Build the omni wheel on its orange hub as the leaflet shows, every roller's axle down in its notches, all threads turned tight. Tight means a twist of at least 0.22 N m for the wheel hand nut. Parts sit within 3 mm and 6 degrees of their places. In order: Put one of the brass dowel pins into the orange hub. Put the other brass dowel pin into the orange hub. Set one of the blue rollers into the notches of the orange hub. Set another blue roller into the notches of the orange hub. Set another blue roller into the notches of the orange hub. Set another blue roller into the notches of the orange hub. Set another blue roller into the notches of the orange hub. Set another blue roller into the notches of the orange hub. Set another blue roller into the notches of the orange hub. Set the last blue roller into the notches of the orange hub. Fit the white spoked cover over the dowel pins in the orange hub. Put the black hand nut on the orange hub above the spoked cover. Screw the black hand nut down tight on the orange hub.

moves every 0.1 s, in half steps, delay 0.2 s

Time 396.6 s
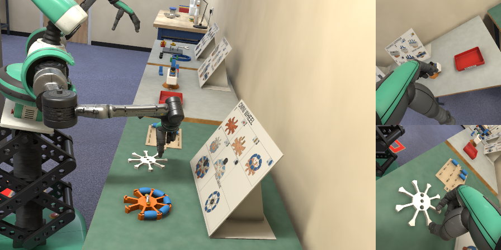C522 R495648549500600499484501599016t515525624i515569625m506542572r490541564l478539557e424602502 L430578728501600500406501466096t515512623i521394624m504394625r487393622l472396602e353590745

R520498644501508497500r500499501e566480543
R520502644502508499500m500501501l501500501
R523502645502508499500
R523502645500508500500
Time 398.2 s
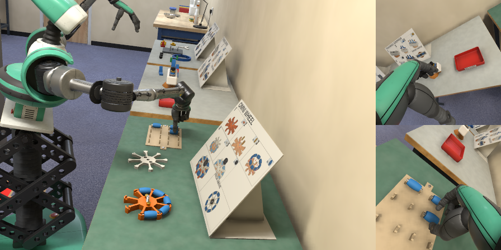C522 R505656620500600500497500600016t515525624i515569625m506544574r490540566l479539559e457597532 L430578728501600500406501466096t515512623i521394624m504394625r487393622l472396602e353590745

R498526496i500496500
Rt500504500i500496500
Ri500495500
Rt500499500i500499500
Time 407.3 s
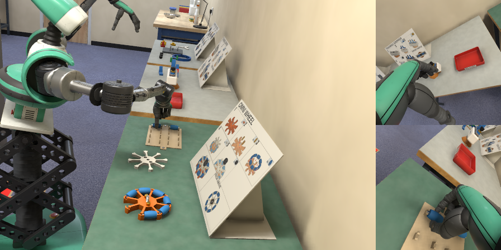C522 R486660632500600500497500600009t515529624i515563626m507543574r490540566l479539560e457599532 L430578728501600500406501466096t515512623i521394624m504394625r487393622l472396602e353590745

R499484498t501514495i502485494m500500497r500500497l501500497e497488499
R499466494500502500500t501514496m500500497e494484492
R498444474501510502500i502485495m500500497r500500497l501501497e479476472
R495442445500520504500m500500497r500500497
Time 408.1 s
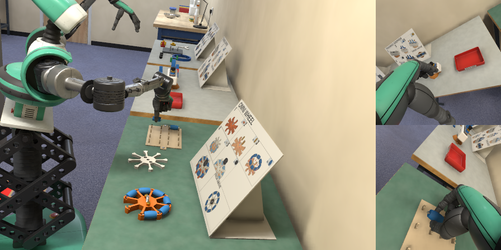C522 R485649622498600500509500600008t515530624i515561625m507544569r491540561l479540555e450595522 L430578728501600500406501466096t515512623i521394624m504394625r487393622l472396602e352589745

R491500366501534506500
R491498366501534506500m500500497l500501498e385530439
R492500363501534506500i502486495m500501498r499501499e385532453
R492502363501532506500e391534465
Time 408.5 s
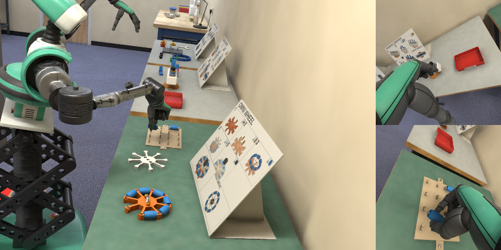C522 R484648596495600503532499595008t515530624i515561625m507544566r491541558l479541552e429600504 L430578728501600500406501466096t515512623i521394624m504394625r487393622l472396602e352589745

R493500365501532506500e396530476
R493500365501532506500m500501499r500502499e403526484
R492498363503534505500e410524494
R492498363503534505500e420522500
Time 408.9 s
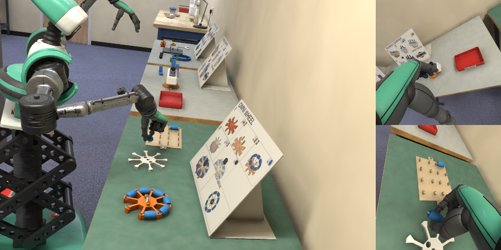C522 R482648569492600506553499585008t515530624i515561625m507545564r490542557l478541551e406607496 L430578728501600500406501466096t515512623i521394624m504394625r487393622l472396602e353590745

R492502363503534505500e430518504
R493500365503532505500e440514505
R494500362503532505500e453512505
R492500363503532505500
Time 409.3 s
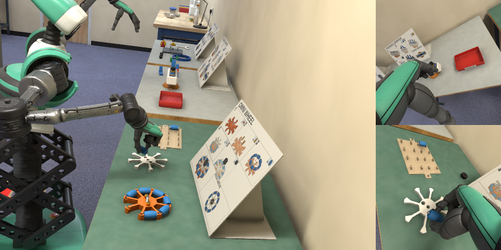C522 R480648542491599510571499570009t515529624i515561625m507546563r490543556l478541551e389611496 L430578728501600500406501466096t515512623i521394624m504394625r487393622l472396602e353590745

R492500363504534504500
R492500363504534503500
R492500363504534503500e490506503
R492504368504532503500
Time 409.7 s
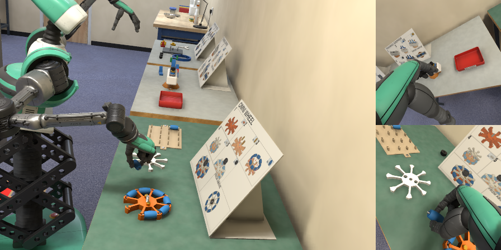C522 R478648515491598516586500552009t515529624i515561625m507546563r490543556l478541551e381613497 L430578728501600500406501466096t515512623i521394624m504394625r487393622l472396602e353590745

R494514389504530503500
R496524415501526502500
R498532452500516500500
R499532480
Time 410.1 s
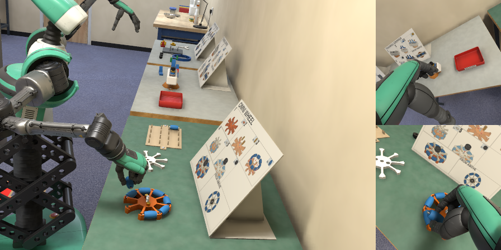C522 R477649489493597521595500531009t515529624i515561625m507546563r490543556l478541551e380614497 L430578728501600500406501466096t515512623i521394624m504394625r487393622l472396602e353590745

R501520497
R501508502
hold
hold
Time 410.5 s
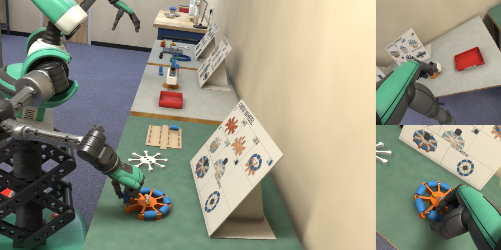C522 R476655483495597522597500525009t515529624i515561625m507546563r490543556l478541551e380614497 L430578728501600500406501466096t515512623i521394624m504394625r487393622l472396602e353590745

hold
R502504499
R502510499501502502500t502514496i502487496l500501500
R502512499
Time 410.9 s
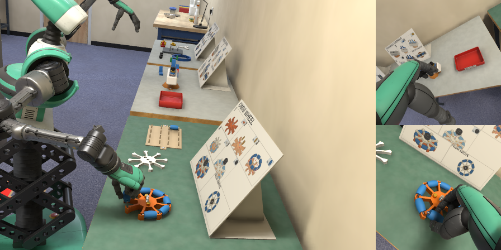C522 R476655483495597522597500525009t515529624i515561625m507546563r490543556l478541551e380614497 L430578728501600500406501466096t515512623i521394624m504394625r487393622l472396602e353590745

R502508499
R501508497497500499500
R501508497492500497500
R498510501482500496500
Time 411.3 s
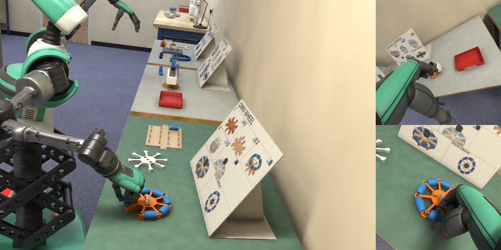C522 R477657483494597522597501524009t515530624i515561625m507546563r490543556l478542551e380614497 L430578728501600500406501466096t515512623i521394624m504394625r487393622l472396602e353590745

R498510505474500493500
R497512508474500493500
R497510508477500494500
R498508505487500496500
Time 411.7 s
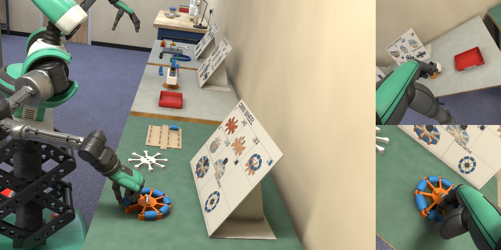C522 R477660483498600509597500524009t515530624i515561626m507546563r490543556l478542551e377614498 L430578728501600500406501466096t515512623i521394624m504394625r487393622l472396602e353590745

hold
R500500500
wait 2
Rt501507498i501493498
R500502500t499500500i500499500
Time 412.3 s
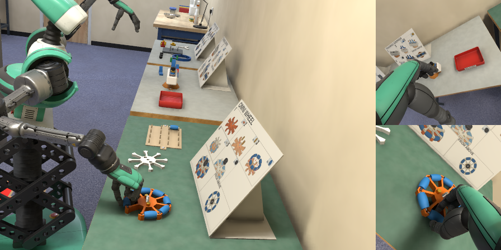C522 R477661483500600501597500524009t515530624i515561626m507546563r490543556l478542551e374614499 L430578728501600500406501466096t515512623i521394624m504394625r487393622l472396602e353590745

Rt500499500i500501500
R499500498t500499500i500502500
R499486498t501498500i500502500
R500470500t500497500i499503500e502498499
R500448500t500496500i500506500m500498503r500498503l501498502e504496498
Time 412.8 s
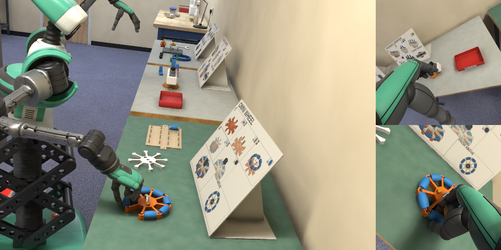C522 R477661483500600501597500524012t515528624i515563626m507546563r490543556l478542551e374614499 L430578728501600500406501466096t515512623i521394624m504394625r487393622l472396602e353590745

R500434500t500498500m500499503r500499503l500499503e505492497
R500438500i500503500m499500505r500498506l501498505e507490496
R500456500m499500506r500500504l500499504
R500474500m500499504r500499503
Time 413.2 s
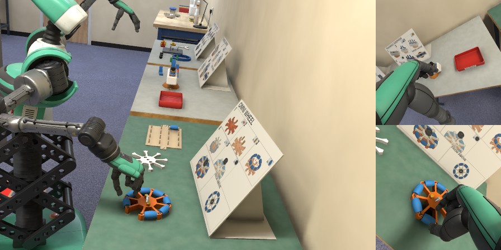C522 R476650483500600501597499524018t515524624i515569626m507544565r490542559l478541553e374613498 L430578728501600500406501466096t515512623i521394624m504394625r487393622l472396602e353590745

Rm500500503r500500502l500500502
Rm500500502r500500502
Rm500500502r500500502l500500502
Rm500500502r500500502
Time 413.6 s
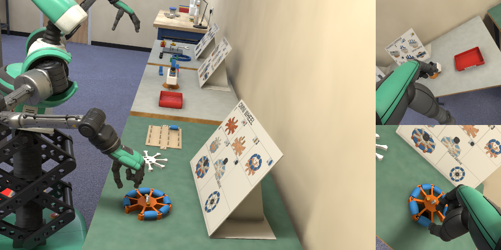C522 R477646483500600501597500524018t515524624i515569626m506544571r490541563l478540558e375612498 L430578728501600500406501466096t515512623i521394624m504394625r487393622l472396602e353590745

Rm500500502 B502499498
Rm500500502r500499501l501500501 B510493492
Rr500499501 B520484483
Rl501499501 B529476475
B535471470
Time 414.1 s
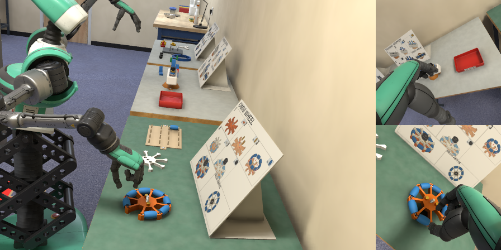C522 R476645481501600501597499522017t515524624i515569626m506543573r490540566l479540559e375612497 L432578727501600500406501467096t515512623i521394624m504394625r487393622l472396602e355590744

B538469467
B537469468
B532473471
B526479478
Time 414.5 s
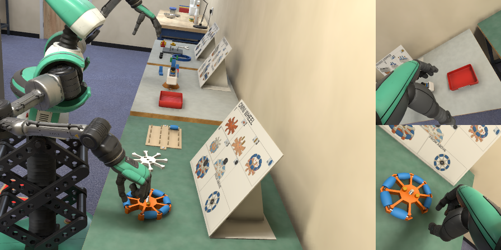C522 R483646465500600501599500514017t515524624i515569626m506543574r490540566l479539560e382612491 L461578713500600500403500475096t515512623i521394624m504394625r487393622l472396602e381590738

B516488486
hold
hold
hold
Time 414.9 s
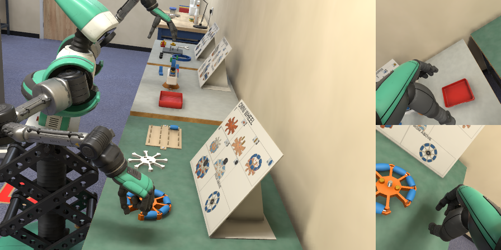C522 R486647454500600502600500509017t515524624i515569626m506543574r490540566l479539560e387612485 L477578703500600500402500480096t515512623i521394624m504394625r487393622l472396602e402590732

R500500500498500501500
hold
hold
R498498501
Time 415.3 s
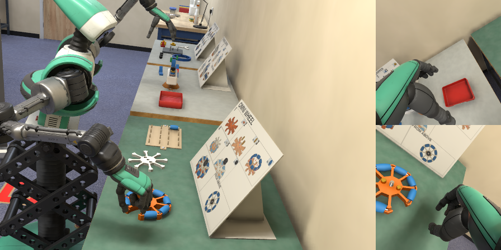C522 R485646454500600501600500509017t515524624i515569626m506543574r490540566l479539560e387611485 L476578704501600500402501480096t515512623i521394624m504394625r487393622l472396602e402590732

hold
hold
hold
R503500519t500498500i500502499
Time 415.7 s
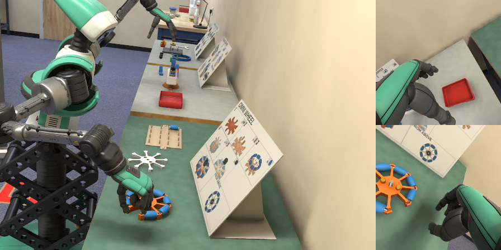C522 R485646455500600501600500509017t515524624i515569626m506543574r490540566l479539560e387611485 L476578704501600500402501480096t515512623i521394624m504394625r487393622l472396602e402590732

R505500542500498500500
R507498577500490500500t500498500i500502500
R511498602500480500500
R513498625500472500500e493502504
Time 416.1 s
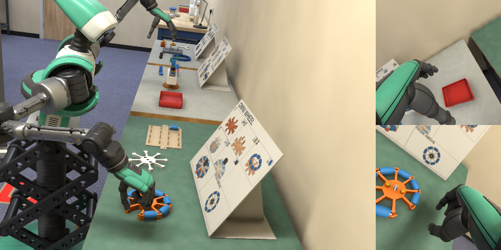C522 R486646460500600501599500510020t515523624i515571625m506544574r490540566l479539560e386611485 L476578704501600500402501480096t515512623i521394624m504394625r487393622l472396602e402590732

R515498633500468500500e500504500
R515498638500466500500e513504496
R515496638502464499500e518498491
R514498640503464501500e531500487
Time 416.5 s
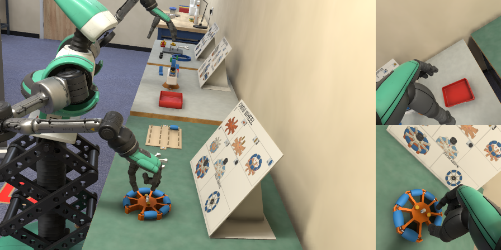C522 R489646485500600500596500529021t515522624i515572626m506544574r490540566l479539560e384611486 L476578704501600500402501480096t515512623i521394624m504394625r487393622l472396602e402590732

R515496638502466499500e541496484
R515498638500466500500e555490479
R515496638502466499500e563484478
R513498639502464499500e579484479
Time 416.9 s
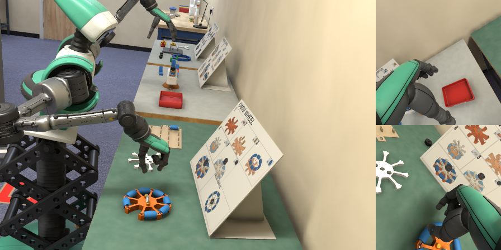C522 R492645512500600500586500551021t515522624i515572626m506544574r490540566l479539560e390611484 L476578704501600500402501480096t515512623i521394624m504394625r487393622l472396602e402590732

R513500639502464499500e593486480
R515498638500466500500e608484484
R517496637502466499500
R514498636502466499500
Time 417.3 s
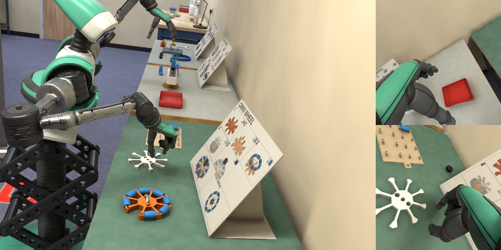C522 R495645540500600500571500570021t515522624i515572626m506544574r490540566l479539560e405608479 L476578704501600500402501480096t515512623i521394624m504394625r487393622l472396602e403590732

R514498636502466499500
R517498637502466499500
R517498637502466499500
R517496637502466499500
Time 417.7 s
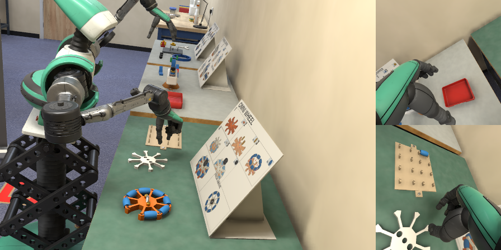C522 R497645568500600500552500585021t515522624i515572626m506544574r490540566l479539560e431602480 L476578704501600500402501480096t515512623i521394624m504394625r487393622l472396602e402590732

R517496637502466499500e629472579
R518498639502466499500
R518496639502466499500
R518498639502466499500
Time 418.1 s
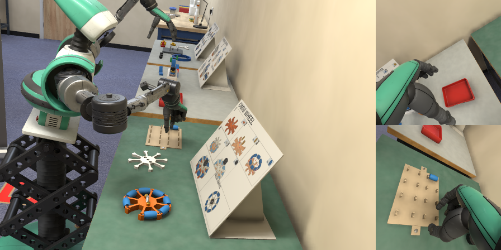C522 R500644595499600500530501595021t515522624i515572626m506544574r490540566l479539560e459597492 L476578704501600500402501480096t515512623i521394624m504394625r487393622l472396602e402590732

R518500634502466499500e582494620
R515508620502470499500
R512516597503474496500
R509526558504484498500
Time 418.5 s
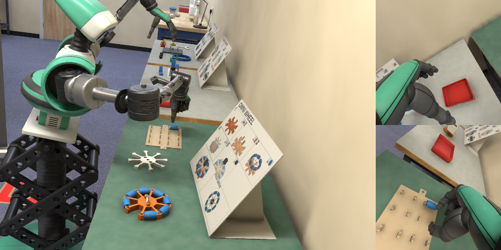C522 R503645623499600499507501600021t515522624i515572626m506544574r490540566l479539560e479595515 L476578704501600500402501480096t515512623i521394624m504394625r487393622l472396602e402590732

R507530523
R505522502502500499500
hold
hold
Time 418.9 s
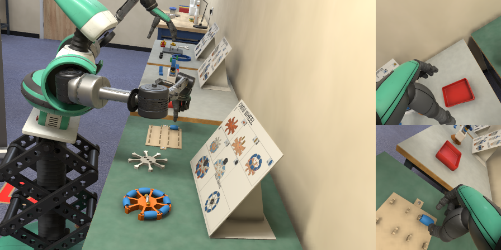C522 R505650633499600500497500600021t515522624i515572626m506544574r490540566l479539560e485598528 L476578704501600500402501480096t515512623i521394624m504394625r487393622l472396602e402590732

hold
hold
hold
R499498498
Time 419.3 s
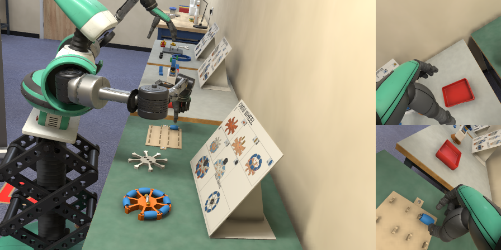C522 R505650633500600500497500600021t515522624i515572626m506544574r490540566l479539560e485598528 L476578704501600500402501480096t515512623i521394624m504394625r487393622l472396602e402589732

R499498498
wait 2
R499516498t500505500i500495500
R498532496500502500500
R498542496i500494500e501510502
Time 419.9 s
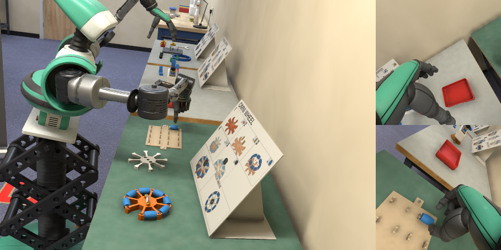C522 R505650633500600500497500600021t515522624i515572626m506544574r490540566l479539560e485598528 L476578704501600500402501480096t515512623i521394624m504394625r487393622l472396602e402590732

R500536500t500504500i500494500
R500530500i500494500
R500522500t500503500i501494500
R499512498t500504500i500498500
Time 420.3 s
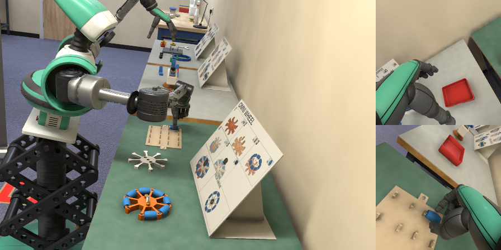C522 R505658633500600500498500600011t515528624i515564626m506544574r490540566l479539560e485600528 L476578704501600500402501480096t515512623i521394624m504394625r487393622l472396602e402590732

Rt500499500i500496499
Rt500505498i501491497m500500499r500500499l500500499
R500496500t500510497i502485495m500500497r500500497l500500497
R500482500t501513496i503483494l501500497
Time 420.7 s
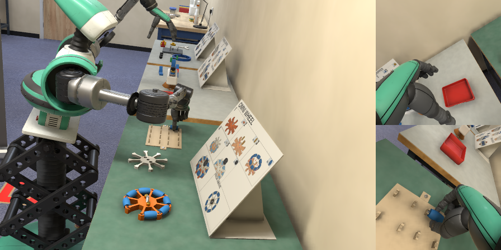C522 R505660633500600500498500600009t515529624i515563626m506544574r490540566l479539560e485601528 L476578704501600500402501480096t515512623i521394624m504394625r487393622l472396602e402589732

R499462494m500500497r500500497
R495444467501504502500m500500497r500500497l501501497
R492438435500508504500t501513496i502485495m500500497r500500497
R487456397498512505500m500500497r500500497l500500498e455480411
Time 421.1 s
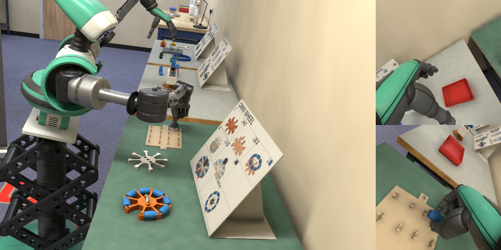C522 R505656632500600500498500600008t515530624i516561625m507544570r490540563l480539557e485600527 L476578704501600500402501480096t515512623i521394624m504394625r487393622l472396602e402590732

R484478374498512505500m500500497r500500497l500500498e437492391
R481494360501512506500e418504385
R480498358501514506500m500500497r500501498l500501498
R480498358499514507500
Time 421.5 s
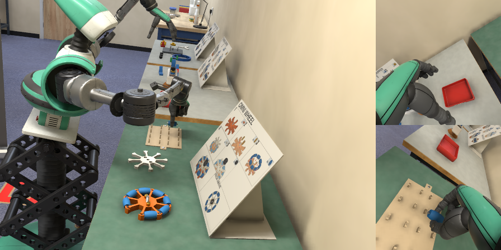C522 R502648611497600500506500600008t515530624i515561625m507544567r491540559l479539554e477597511 L476578704501600500402501480096t515512623i521394624m504394625r487393622l472396602e402590732

R479502359499514507500
R481500360499512507500m500501498r499501499l500501499
R483500359499512507500
R482502357499514507500
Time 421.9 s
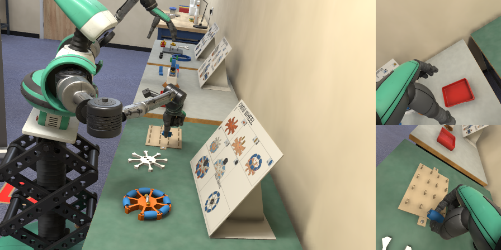C522 R498648583494600502516499599008t515530624i515561625m507544564r491541558l479540552e456600490 L476578704501600500402501480096t515512623i521394624m504394625r487393622l472396602e402589732

R482500357499514507500t502514496r500501499l500501499
R480500358502514508500e392512476
R482500357502512508500e402516487
R482502357501512506500
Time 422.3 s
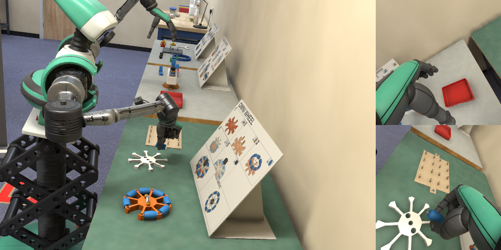C522 R494648555490599503525500597008t515530624i515561625m507545563r490542556l478542551e431601480 L476578704501600500402501480096t515512623i521394624m504394625r487393622l472396602e402590732

R482500357499514507500
R482500357499514507500
R482500357501514506500e453504504
R482500357501514506500e466506504
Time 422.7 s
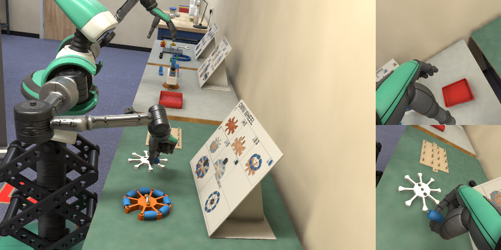C522 R490648526486599506535500594008t516530624i515561625m507545563r490542556l478542551e413604478 L476578704501600500402501480096t515512623i521394624m504394625r487393622l472396602e402590732

R481500355501514506500e481506503
R481500355501512506500e494502501
R483504359501512506500e504502500
R487512375501512506500
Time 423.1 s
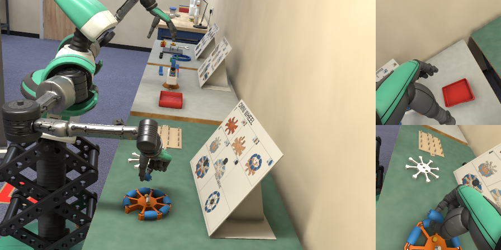C522 R487648498483598509543499590009t516530624i515561625m507545563r490542556l478542551e405605479 L476578704501600500402501480096t515512623i521394624m504394625r487393622l472396602e402589732

R488526396500510504500
R493532436499506503500
R496534473
R500522496
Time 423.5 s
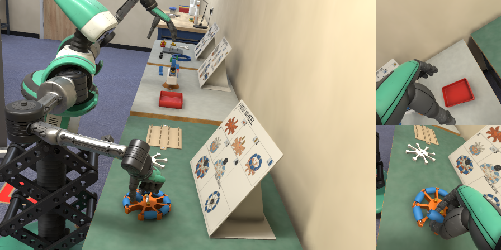C522 R484651475481597512550499586009t516530624i515561625m507545563r490542556l478542551e407605479 L476578704501600500402501480096t515512623i521394624m504394625r487393622l472396602e402590732

R500510500
hold
hold
hold
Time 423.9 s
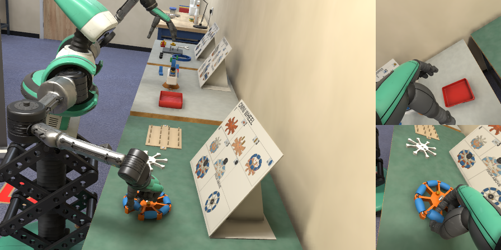C522 R483655474480597511551500586009t516530624i515561625m507545563r490542556l478542551e408605479 L476578704501600500402501480096t515512623i521394624m504394625r487393622l472396602e402590732

R500504500
R503510501501502502500
R503512501
R502510499
R500508500498500496500
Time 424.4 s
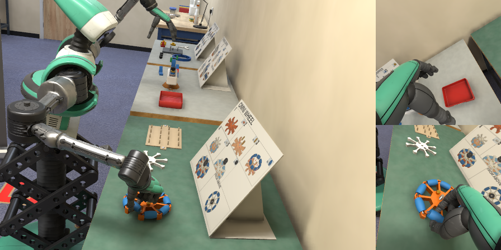C522 R484656474480597512551500586009t516530624i515561625m507545563r490542556l478542551e408605479 L476578704501600500402501480096t515512623i521394624m504394625r487393622l472396602e402590732

R500508500496500491500
R498508501490500485500
R495510503487500478500
R493512504486500476500
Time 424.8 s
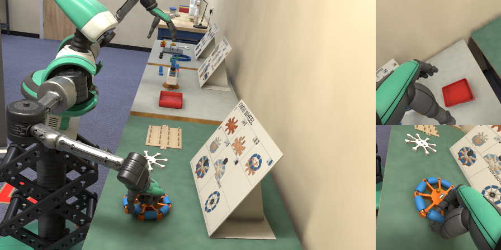C522 R484658474483598510551500586009t516530624i515561625m507545563r490542556l478542551e407605479 L476578704501600500402501480096t515512623i521394624m504394625r487393622l472396602e402590732

R493512504489500479500
R496506502494500487500
R498502501497500495500
hold
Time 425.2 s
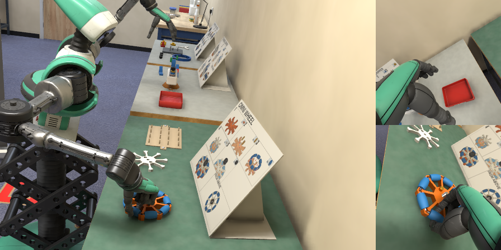C522 R483661474498600501551500586008t516530624i515561625m507545563r490542556l478542551e399606480 L476578704501600500402501480096t515512623i521394624m504394625r487393622l472396602e402590732

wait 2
R500500500t500507498i501493498
R500502500t501500500i500499500
Rt500499500i500501500
R500498500t500499500i500502500
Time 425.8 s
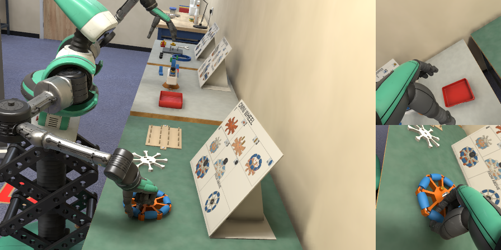C522 R483661474499600500551500586009t516529624i515561625m507545563r490542556l478542551e397606481 L476578704501600500402501480096t515512623i521394624m504394625r487393622l472396602e402590732

R500482500t500498500i500502500
R499464503500498500500t500497500i500503500
R500442522500484500500t500492500i500510500m500499504r500500503l500498503
R501432551500470500500t500487501i500515500r500499504l500499503
